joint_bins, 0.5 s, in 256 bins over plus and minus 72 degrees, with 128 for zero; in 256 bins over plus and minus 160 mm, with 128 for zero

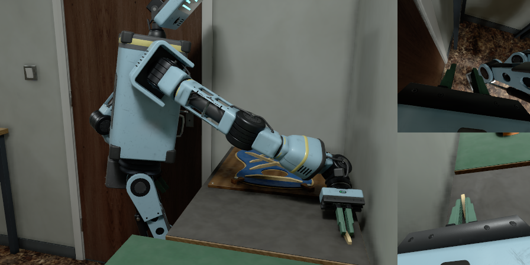R joints 60 45 -65 40 21 -89 -65, 426 -699 871, -31 -78 -54, -93 36 2, 8. L joints -39 -8 25 94 74 -44 76, 73 281 628, 56 -32 -76, -50 -87 -1, 36. Torso joints 512. Base. Camera -171 -1460 1360, 23 94 -24, 97 -24 0

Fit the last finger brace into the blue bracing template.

128 130 128 132 128 125 128 0 128 128 128 128 128 128 128 84 128 128 128 128
